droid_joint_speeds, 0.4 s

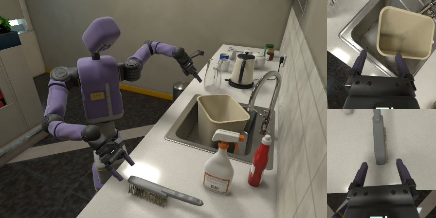R joints 64 18 -57 76 -123 57 -1, 507 19 99, 50 52 -69, 72 -69 0, 68. L joints 80 147 -71 125 -106 70 67, 91 520 215, 18 59 -79, 98 -18 9, 68. Torso joints 417. Camera 1081 -52 701, -80 30 -52, 35 94 0

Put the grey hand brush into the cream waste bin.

[-0.02, -0.08, -0.03, -0.13, -0.01, -0.07, -0.05, 0.00, 0.00, 0.00, 0.00, 0.00, 0.00, 0.00, 0.00, 0.00, 0.000]
